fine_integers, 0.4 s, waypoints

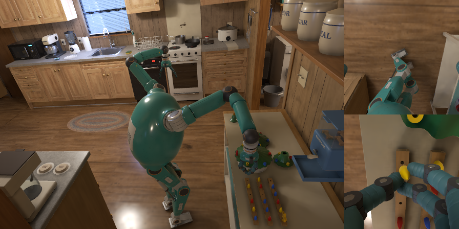R 313 -558 90, 0 0 -100, 94 -35 0, 0, tips 0 -6 144, 12 15 147, -12 1 143. L 237 524 270, 0 0 -100, 89 -46 0, 126, tips 0 75 145, 12 -74 147, -12 -74 147. Base. Camera -233 -1244 1000, 21 82 -53, 94 -32 -12
31293,-55796,9003,-25824,-17888,-8,0,0,-598,14409,1152,1460,14707,-1151,71,14339,23715,52424,27048,-26779,-16377,15,12610,0,7514,14545,1152,-7403,14656,-1151,-7404,14655,0,0,0

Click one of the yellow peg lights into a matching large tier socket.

34284,-51312,14131,-25827,-17904,-20,0,0,1201,13409,1151,-697,13700,-1152,-915,13826,23720,52464,26969,-26780,-16376,30,12610,0,7514,14544,1152,-7403,14656,-1152,-7404,14655,-1,1,1
